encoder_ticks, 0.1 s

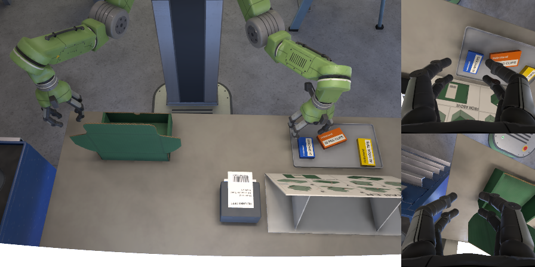R joints 29 -23 71 72 71 -153 -71, 434 -364 980, 13 4 -99, -33 94 0, 39, tips 18 -28 147, 18 28 146, -18 28 147, -18 -28 146. L joints 29 -11 57 68 125 144 17, 452 392 928, 5 -1 -100, -21 98 -2, 62, tips 19 39 147, 18 -39 147, -18 -39 146, -18 39 147. Torso joints 762. Base. Camera 960 51 1898, -45 0 -89, 0 100 0
2379,1788,2853,2871,2855,306,1237,39,18,-28,147,18,28,146,-18,28,147,-18,-28,146,2377,1922,2693,2821,3470,3689,2240,62,19,39,147,18,-39,147,-18,-39,146,-18,39,147,762,0,0,2048

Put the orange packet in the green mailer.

2379,1788,2853,2871,2854,306,1237,39,18,-28,147,18,28,146,-18,28,146,-18,-28,146,2417,1959,2661,2801,3482,3663,2246,69,19,41,147,18,-41,147,-18,-41,146,-18,41,147,762,0,0,2048
